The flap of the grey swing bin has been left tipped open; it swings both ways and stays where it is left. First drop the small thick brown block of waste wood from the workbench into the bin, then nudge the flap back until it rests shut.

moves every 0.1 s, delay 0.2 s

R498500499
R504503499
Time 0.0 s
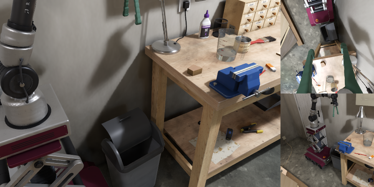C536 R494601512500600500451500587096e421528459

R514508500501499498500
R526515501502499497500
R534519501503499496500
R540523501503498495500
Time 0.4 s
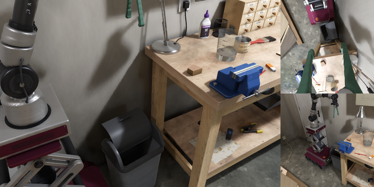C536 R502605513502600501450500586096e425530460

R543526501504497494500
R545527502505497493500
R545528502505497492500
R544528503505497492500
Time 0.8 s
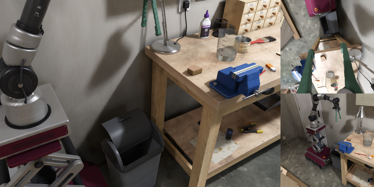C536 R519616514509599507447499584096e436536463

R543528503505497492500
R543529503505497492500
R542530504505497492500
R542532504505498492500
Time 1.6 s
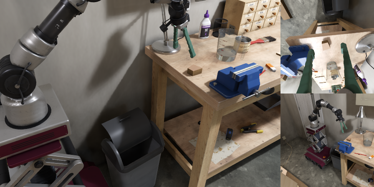C536 R557644518527594520440500580096e461555466

R513523504
R506514503501500498500
R501505501
hold
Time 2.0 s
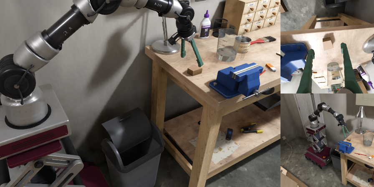C536 R565655521529593523439500579096e467563468

hold
hold
hold
hold
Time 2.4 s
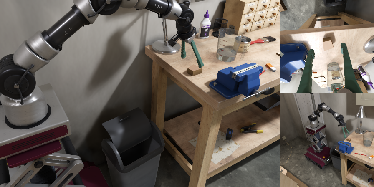C536 R565654521530593523439500579096e467563468

R497498499
hold
R497498499
hold
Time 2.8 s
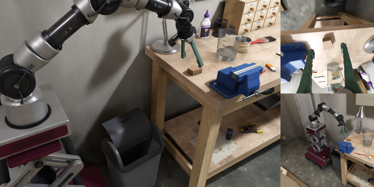C536 R564654521530593523439500579096e467562468

hold
R501510501
R505521504500499500500
R507527507
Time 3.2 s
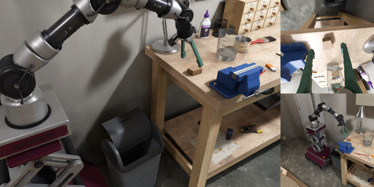C536 R565656521530593523439500579096e468563468

R507526507
R504520504
R502514502
R501506501
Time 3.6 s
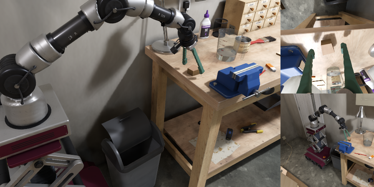C536 R569668524529593523438500579096e472572471

hold
hold
hold
R498498499500500500460
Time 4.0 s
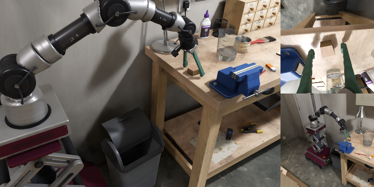C536 R569669524530593523438500579096e473573471

R498499499500500500460
R498499499500500500460
R498499499500500500460
R498499499500500500460
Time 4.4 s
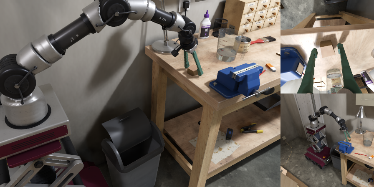C536 R569669524529593523438500579054e473574471

R498499498500500500490
R497494498500500500490
R496486498500500500490
R494479499
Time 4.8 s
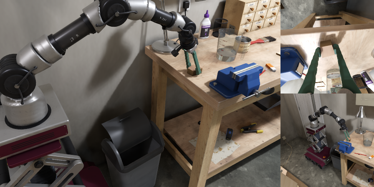C536 R569668524529593523438500579045e473573471

R491475499
R489475498
R488479497
R490486498
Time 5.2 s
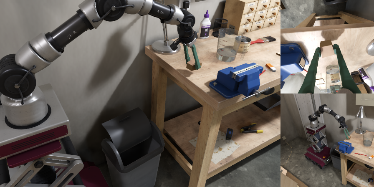C536 R566657524530593523438500579045e469567470

R495493499
hold
hold
hold
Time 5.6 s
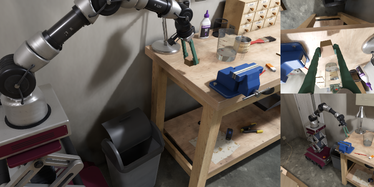C536 R564655524529593523438500579045e467564470

R484498494500498500500
R470498490499495500500
R459498486498491500500
R452501485497489501500
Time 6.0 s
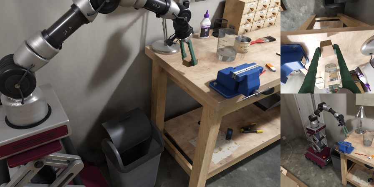C536 R558655522529593523436501576045e464558467

R449506484496487501500
R448510483495486501500
R449515483495485502500
R451520484495484502500
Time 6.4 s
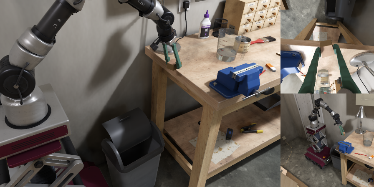C536 R537658515525594523422505563045e454546461

R454527485495483502500
R458532486495483502500
R463538488495482501500
R468541490495482501500
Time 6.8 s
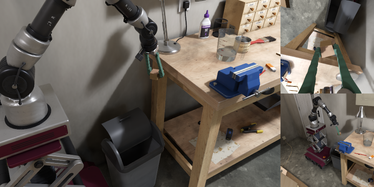C536 R517670508517596521409507541045e451543457

R473544491495482501500
R477546492495482501500
R482548493495482501500
R485549495495483501500
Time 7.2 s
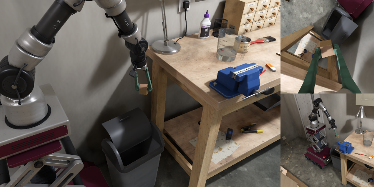C536 R504692504509598517401508510045e459550459

R489550496495483500500
R491551497495482500500
R494553497495482500500
R496553498495483500500
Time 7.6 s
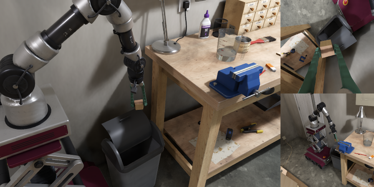C536 R500712503504599512401506485045e470565467

R498552499496484500500
R498552499496485500500
R499554498496485499500
R499553499496486499500
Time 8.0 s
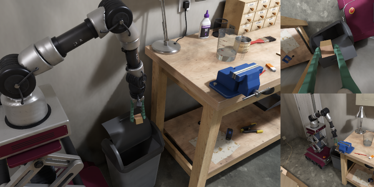C536 R499736502500600506408503461045e478586476

R498553499497488499500
R499553499498489499500
R499552500499493499500
R499551499499497499500
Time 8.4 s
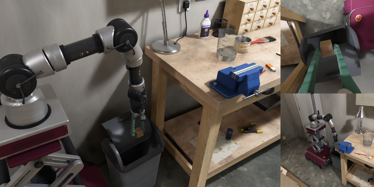C536 R499761502500600501417500444045e481609483

R499546499
R499539500
R499529500
R498520500
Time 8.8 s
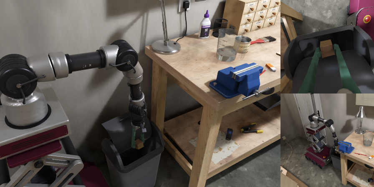C536 R500782502500600499419499441045e481630484

R499509500
hold
hold
hold
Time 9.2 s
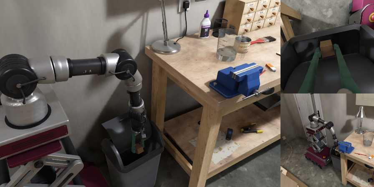C536 R500788502500600500419500441045e480636484

R498499499500500500540
R498499499500500500540
R498499500500500500540
R498499500500500500534
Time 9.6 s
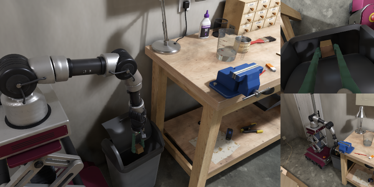C536 R500788502500600500419500442062e480636484

hold
hold
hold
hold
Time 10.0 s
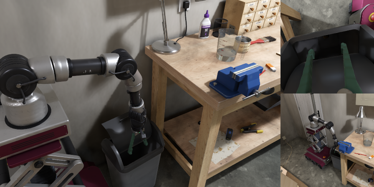C536 R499788502500600500419500442096e480636484

hold
R499485500
R498471500
R498459501
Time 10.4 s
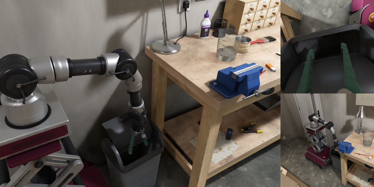C536 R499786502500600500419500442096e480634484

R496454503
R494451509
R490451514
R484456522
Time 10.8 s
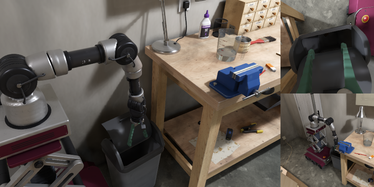C536 R498766504501600500419501442096e480614486

R479464530
R475473536
R472483539
R470497541
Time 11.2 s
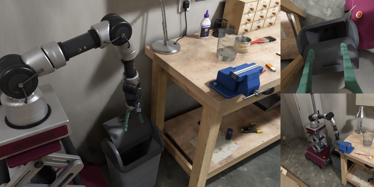C536 R489749519501600500419501442096e472599494

R470509539
R476518531
R482524523
R487527516
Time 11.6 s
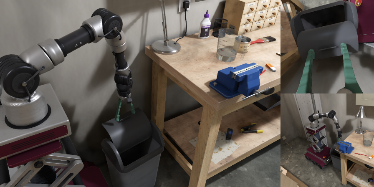C536 R478754534500600499419500442096e462603507

R490528511
R493528507
R496529504
R498530501
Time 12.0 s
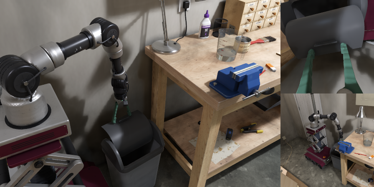C536 R475765539500600499419500442096e459615512

R500529498
R501524495
R502520494
R502516494
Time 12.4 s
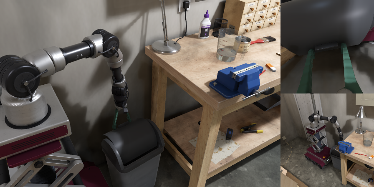C536 R475778539500600499419500442096e460628512

R502512495
R501506497
hold
hold
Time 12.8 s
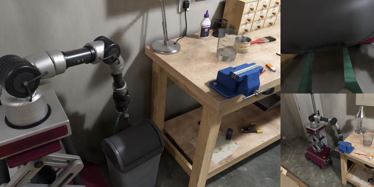C536 R476784537500600500419500442096e461634510

R497488501
R494476504
R493466505e500479502
R492461505e500474502
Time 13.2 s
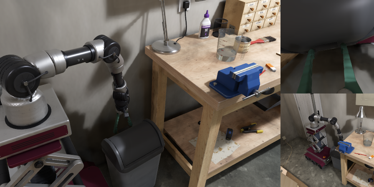C536 R475779538500600500419500442096e460629511

R491457504e500469499
R490456500
R490454497
R490454495
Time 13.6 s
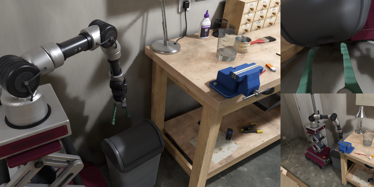C536 R472761539501600501419501442096e457610514

R491459494
R492463494
R493471494
R495479495
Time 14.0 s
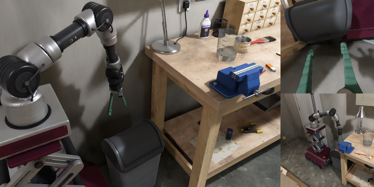C536 R469742537501600501419501442096e453592511

R496488497
hold
hold
hold
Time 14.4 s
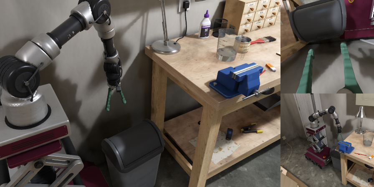C536 R468737536500600500419500442096e452586509

R499499499
hold
hold
hold
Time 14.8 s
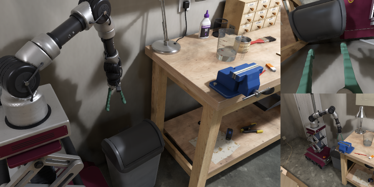C536 R468737536500600500419500442096e452586509

hold
hold
hold
hold
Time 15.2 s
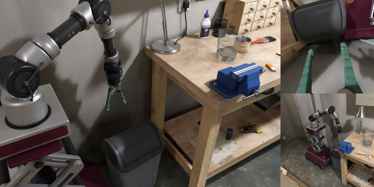C536 R468737536500600500419500442096e452586509

hold
hold
hold
hold
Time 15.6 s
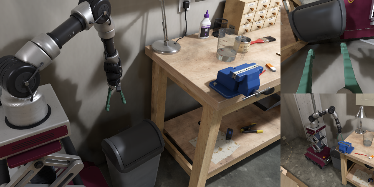C536 R468737536500600500419500442096e452586509

hold
hold
hold
hold
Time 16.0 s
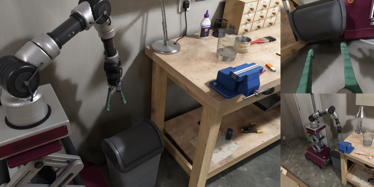C536 R468737536500600500419500442096e452586509

done
